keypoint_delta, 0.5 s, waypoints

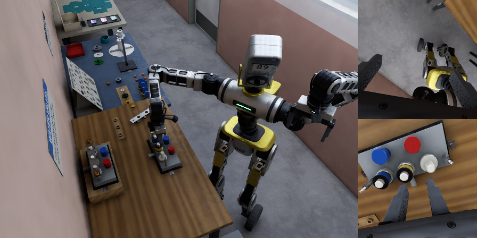R -126 1064 953, -1 100 0, 29 0 -96, 30. L 424 717 667, 0 100 0, -80 0 59, 110. Base. Camera 2097, -2 70 72, 100 3 0

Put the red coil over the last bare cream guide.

R469510609439500481565500523 L500500501
